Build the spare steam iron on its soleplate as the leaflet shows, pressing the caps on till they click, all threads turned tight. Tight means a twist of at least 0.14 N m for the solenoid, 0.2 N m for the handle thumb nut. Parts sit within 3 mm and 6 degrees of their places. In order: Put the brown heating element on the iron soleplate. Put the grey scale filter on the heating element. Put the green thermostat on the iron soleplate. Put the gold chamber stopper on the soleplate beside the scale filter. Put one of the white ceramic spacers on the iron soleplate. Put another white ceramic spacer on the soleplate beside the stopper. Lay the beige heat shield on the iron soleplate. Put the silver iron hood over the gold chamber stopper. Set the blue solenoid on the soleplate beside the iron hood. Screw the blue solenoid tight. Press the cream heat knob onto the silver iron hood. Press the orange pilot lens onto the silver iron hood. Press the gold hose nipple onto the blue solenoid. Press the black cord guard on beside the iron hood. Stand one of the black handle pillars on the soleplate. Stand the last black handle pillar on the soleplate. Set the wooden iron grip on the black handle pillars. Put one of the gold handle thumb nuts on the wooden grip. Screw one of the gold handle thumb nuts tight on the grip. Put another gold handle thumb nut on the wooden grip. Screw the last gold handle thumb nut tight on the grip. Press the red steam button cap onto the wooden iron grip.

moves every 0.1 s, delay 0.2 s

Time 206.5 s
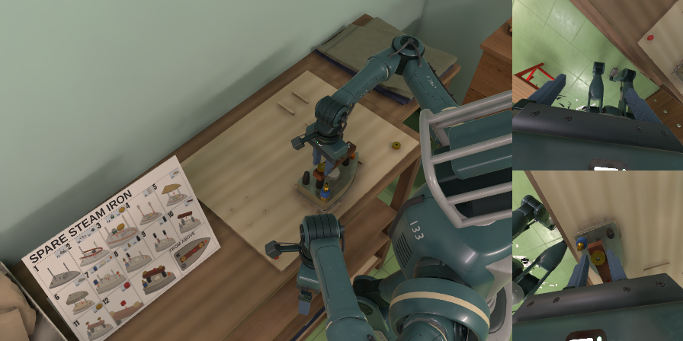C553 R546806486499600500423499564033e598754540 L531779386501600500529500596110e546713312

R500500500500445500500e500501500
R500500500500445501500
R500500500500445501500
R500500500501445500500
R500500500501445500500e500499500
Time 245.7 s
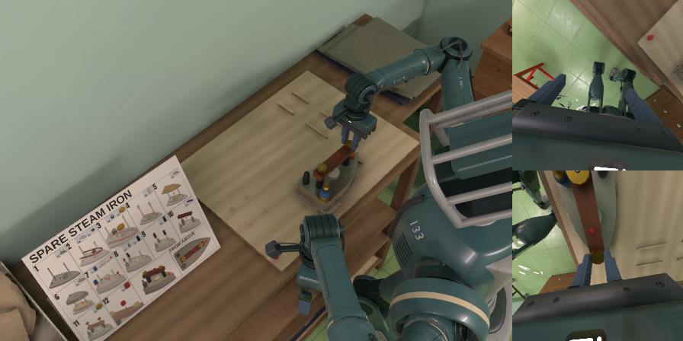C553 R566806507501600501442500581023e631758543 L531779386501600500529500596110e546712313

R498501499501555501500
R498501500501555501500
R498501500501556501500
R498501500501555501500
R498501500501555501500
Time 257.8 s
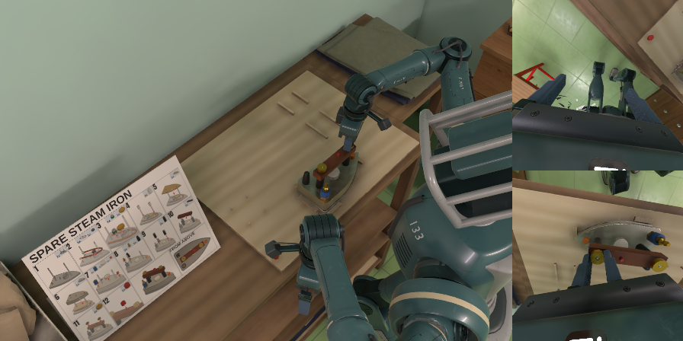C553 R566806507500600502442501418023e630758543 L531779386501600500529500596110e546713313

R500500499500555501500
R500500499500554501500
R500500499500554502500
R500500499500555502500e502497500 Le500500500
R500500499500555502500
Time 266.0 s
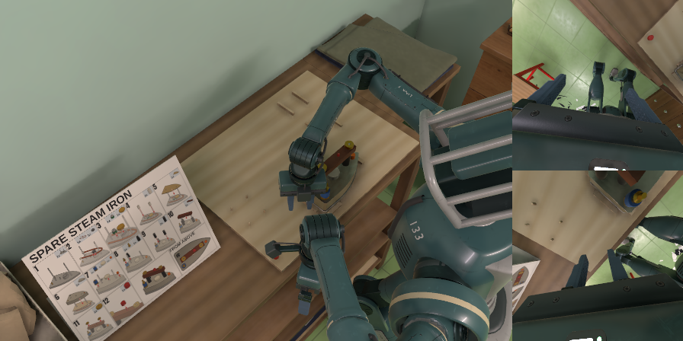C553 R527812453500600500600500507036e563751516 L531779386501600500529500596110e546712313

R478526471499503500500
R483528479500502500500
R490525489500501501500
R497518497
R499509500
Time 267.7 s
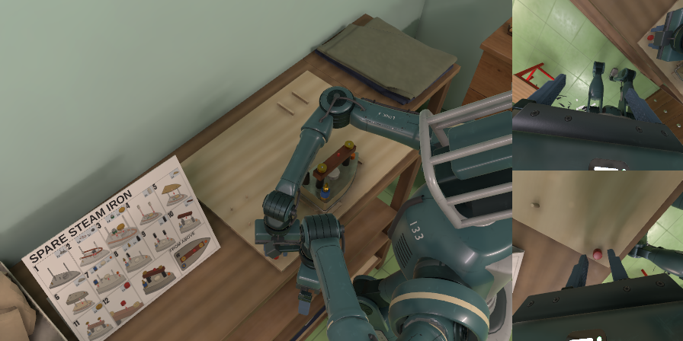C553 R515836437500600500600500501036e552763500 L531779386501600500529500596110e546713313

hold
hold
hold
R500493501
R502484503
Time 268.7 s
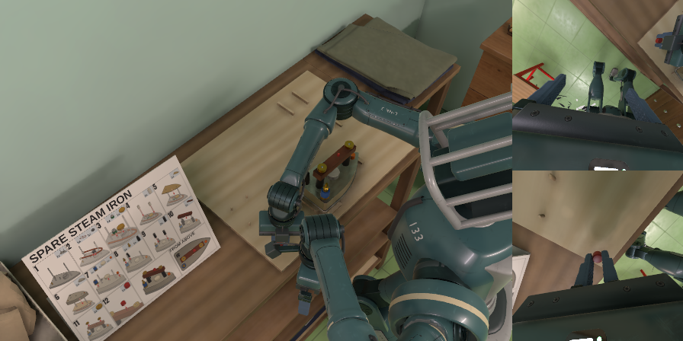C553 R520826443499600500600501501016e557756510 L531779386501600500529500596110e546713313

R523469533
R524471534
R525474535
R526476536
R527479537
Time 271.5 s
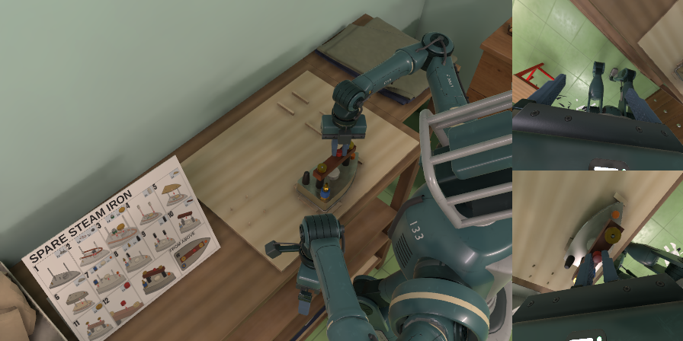C553 R558806499501600500600499502016e618755544 L531779386501600500529500596110e546712313

hold
R500506500
R500511500
R500512500
R500515500
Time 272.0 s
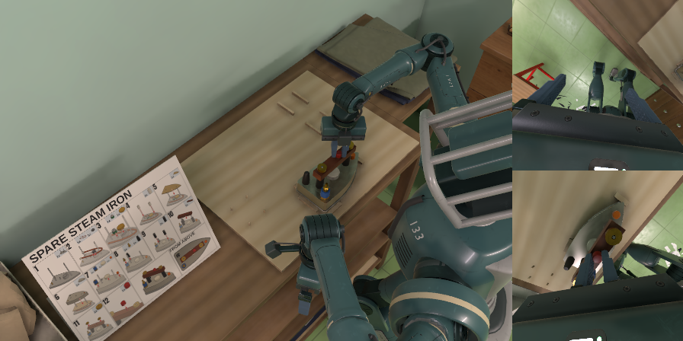C553 R558807499500600500600500501016e618755544 L531779385501600500529500596110e546712313

hold
hold
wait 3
R500507500
R500500500
R500498500
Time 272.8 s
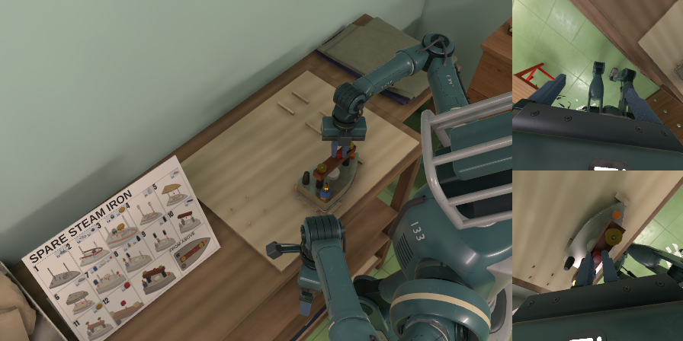C553 R558807499500600500600500502016e618755544 L532779385501600500529500596110e546712313

hold
hold
hold
hold
R500499500500500500510
R500500500500500500509
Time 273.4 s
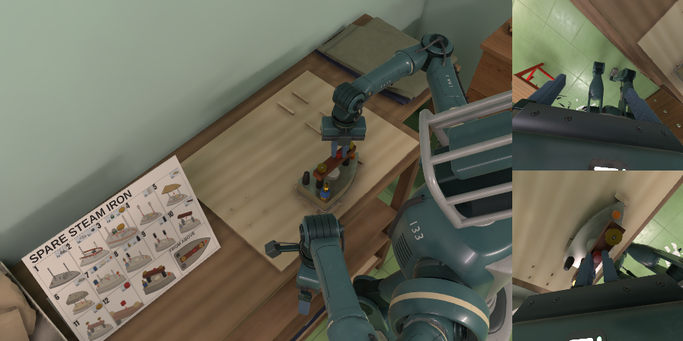C553 R558807499500600500600500502016e618755544 L531779386501600500529500596110e546712313

hold
hold
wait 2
R500492500
R500482500
R502469499e500489499
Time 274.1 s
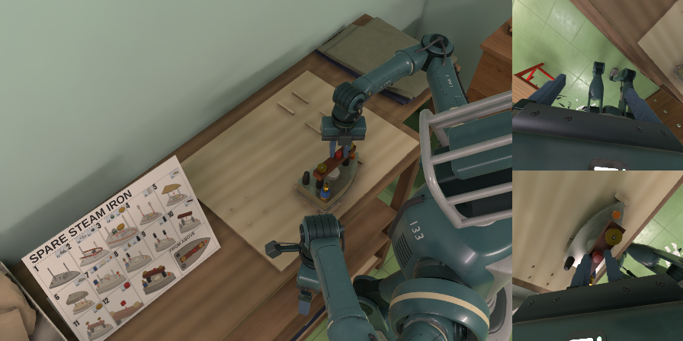C553 R558807499500600500600500502025e618755544 L531779386501600500529500596110e546712313

R505459497500500500540e499485498
R514457491500500500540
R524459486500500500540
R530465484500500500540
R531471483500500499540
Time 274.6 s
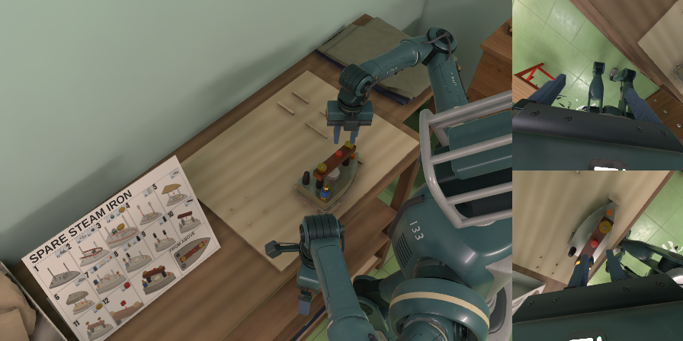C553 R562787496500600500600500502041e619749543 L531779386501600500529500596110e546712313

R524480486500500499540
R516487490500500499540
R508494495499500499538
hold
R500501500500500500500
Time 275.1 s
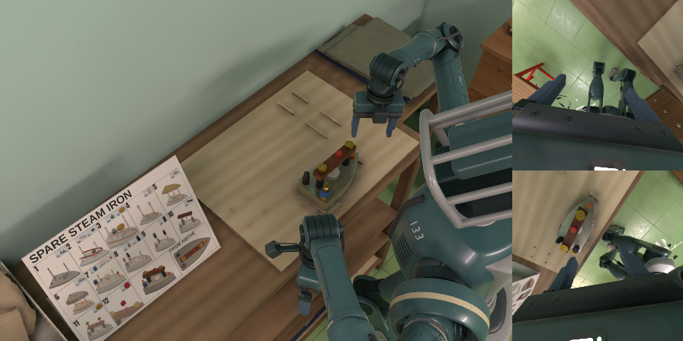C553 R575774489500600500600500502086e621746543 L531779386501600500529500596110e546712313

R500501500
hold
hold
hold
hold
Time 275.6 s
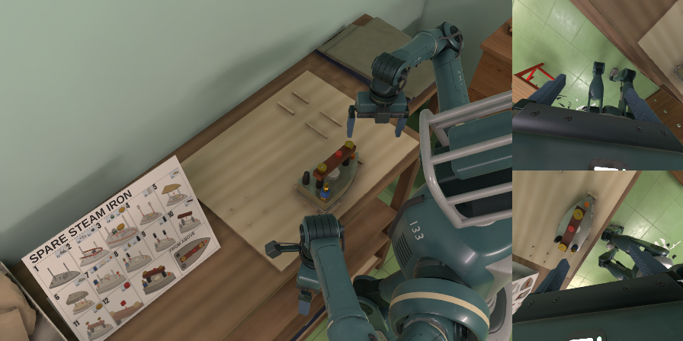C553 R575775489500600500600500502110e621746543 L531779386501600500529500596110e546712313

hold
hold
hold
hold
hold
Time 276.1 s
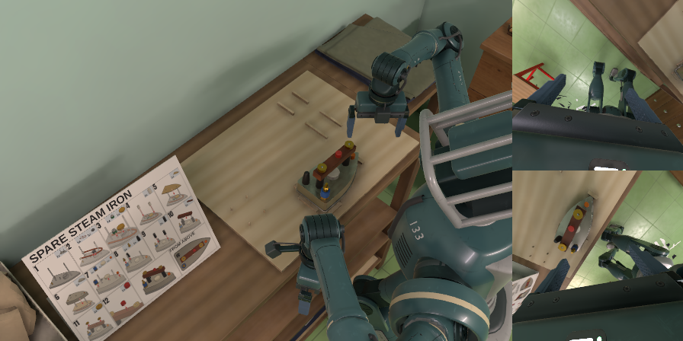C553 R575775489500600500600500502110e621746543 L531779386501600500529500596110e546712313

hold
hold
hold
hold
hold
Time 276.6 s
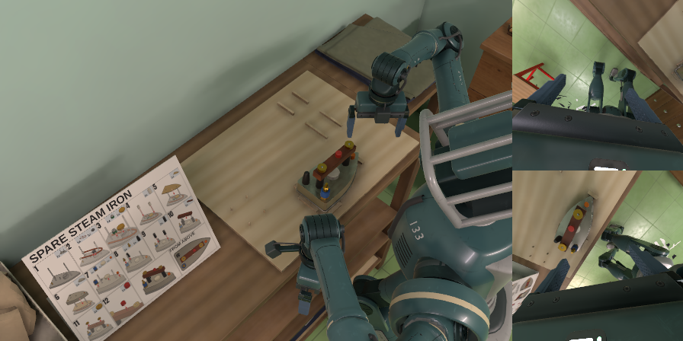C553 R575775489500600500600500502110e621746543 L531779386501600500529500596110e546712313

done
